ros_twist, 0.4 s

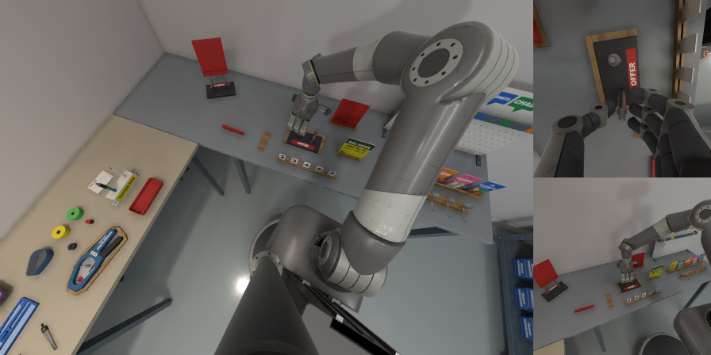R 539 312 116, 0 0 -100, -100 3 0, 22, tips 0 -23 176, 30 21 178, 0 22 179, -30 22 178. Base. Camera -12 184 817, 31 18 -93, 50 -87 0

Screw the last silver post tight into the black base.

twist: {linear: {x: 0.000, y: 0.001, z: 0.000}, angular: {x: 0.00, y: 0.00, z: -0.04}}
gripper: {position: 0.011}
thumb: {thumb_x: 0.000, thumb_y: 0.011, thumb_z: 0.000}
index: {index_x: 0.000, index_y: -0.011, index_z: 0.000}
middle: {middle_x: 0.000, middle_y: -0.015, middle_z: -0.002}
ring: {ring_x: 0.000, ring_y: -0.013, ring_z: 0.000}
cmd_vel: {linear: {x: 0.000, y: 0.000}, angular: {z: 0.000}}
